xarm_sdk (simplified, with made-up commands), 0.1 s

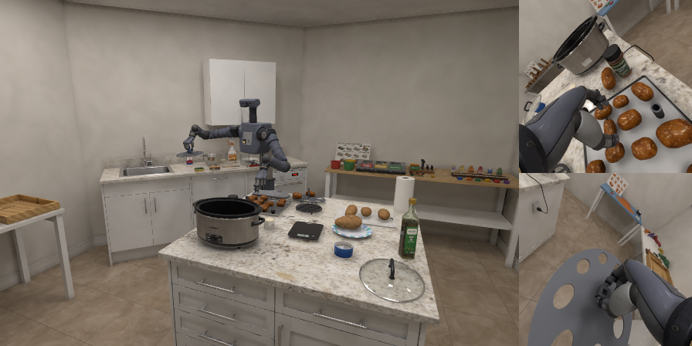R 553 -261 303, 0 0 -100, 94 34 0, 9, tips 15 30 124, 15 62 126, 7 45 63, -10 43 56, -22 42 51. L 492 574 134, 2 1 -100, -90 -44 -2, 59, tips 15 -10 125, 24 -84 125, 6 -84 125, -10 -41 66, -21 -40 59. Base. Camera 1844 2095 715, -65 -73 -22, -75 67 0
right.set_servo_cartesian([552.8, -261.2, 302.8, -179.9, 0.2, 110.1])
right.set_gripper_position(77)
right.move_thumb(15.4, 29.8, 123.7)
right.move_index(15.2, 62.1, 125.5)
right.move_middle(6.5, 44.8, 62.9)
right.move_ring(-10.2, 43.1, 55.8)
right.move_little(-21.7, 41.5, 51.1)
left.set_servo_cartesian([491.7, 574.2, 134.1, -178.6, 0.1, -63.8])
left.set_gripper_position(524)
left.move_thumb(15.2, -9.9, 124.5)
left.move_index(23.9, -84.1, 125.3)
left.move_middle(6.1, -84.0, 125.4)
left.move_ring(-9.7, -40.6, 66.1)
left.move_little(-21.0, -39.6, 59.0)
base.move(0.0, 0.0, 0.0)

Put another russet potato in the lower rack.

right.set_servo_cartesian([552.0, -260.9, 304.0, -179.9, 0.1, 110.1])
right.set_gripper_position(0)
right.move_thumb(18.7, 60.4, 111.3)
right.move_index(22.0, 29.8, 109.7)
right.move_ring(-10.4, 43.4, 55.6)
right.move_little(-21.3, 41.5, 51.1)
left.set_servo_cartesian([509.1, 568.6, 104.9, -179.1, -0.2, -63.9])
left.set_gripper_position(526)
left.move_thumb(15.3, -9.6, 124.5)
left.move_index(23.8, -83.6, 125.3)
left.move_middle(6.1, -84.2, 125.4)
left.move_ring(-9.8, -40.9, 65.7)
left.move_little(-21.5, -39.5, 58.3)
